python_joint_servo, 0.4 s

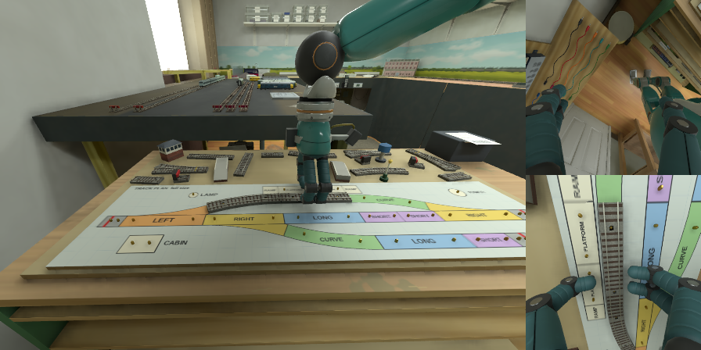R joints 67 88 -80 119 88 -64 -93, 343 -341 28, -9 6 -99, -75 66 11, 39, tips 0 -31 129, 12 26 131, -12 26 131. L joints 99 116 -60 127 123 -102 124, 272 377 342, 0 0 -100, -9 -100 0, 126, tips 0 75 145, 12 -74 147, -12 -74 147. Torso joints 472. Base. Head -43 30. Camera 174 -62 252, 64 -59 -49, -68 -73 0
right.servo_j([1.175, 1.538, -1.394, 2.075, 1.541, -1.121, -1.625])
right.gripper.move(0.039)
right.move_thumb(0.000, -0.031, 0.129)
right.move_index(0.012, 0.026, 0.131)
right.move_middle(-0.012, 0.026, 0.131)
left.servo_j([1.727, 2.022, -1.044, 2.214, 2.140, -1.781, 2.168])
left.gripper.move(0.126)
left.move_thumb(0.000, 0.075, 0.145)
left.move_index(0.012, -0.074, 0.147)
left.move_middle(-0.012, -0.074, 0.147)
torso.move(0.472)
base.move(0.000, 0.000, 0.000)
head.move(-0.752, 0.516)

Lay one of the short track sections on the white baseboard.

right.servo_j([1.215, 1.496, -1.355, 1.884, 1.620, -1.187, -1.775])
right.gripper.move(0.036)
right.move_thumb(0.000, -0.027, 0.130)
left.servo_j([1.727, 2.021, -1.044, 2.214, 2.140, -1.781, 2.169])
head.move(-0.749, 0.515)
